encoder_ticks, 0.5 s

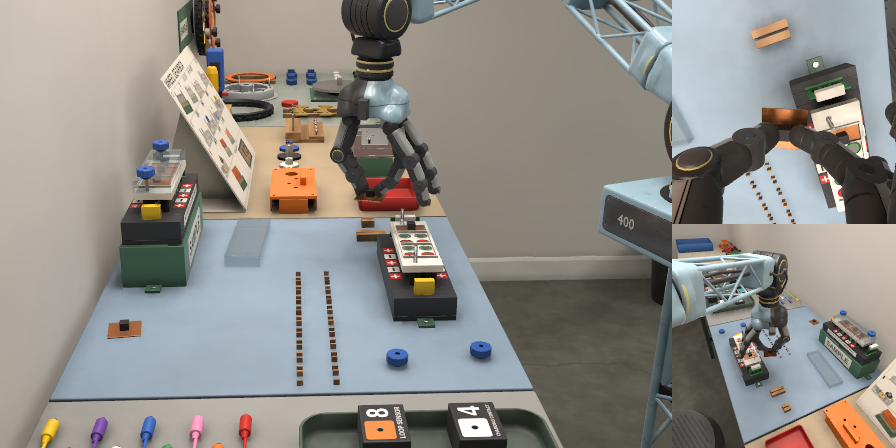R joints 99 65 93 122 -68 80 -118, 472 -330 138, 1 -1 -100, -75 66 -1, 8, tips 0 -17 176, 30 99 174, 0 15 178, -30 96 176. Torso joints 476. Camera 1043 862 558, -37 -86 -35, -92 39 0
3178,2786,3110,3430,1279,2955,708,8,0,-17,176,30,99,174,0,15,178,-30,96,176,476

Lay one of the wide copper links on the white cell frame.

3142,2807,3131,3558,1257,2934,647,0,0,-10,173,30,95,176,0,6,175,-30,95,176,477
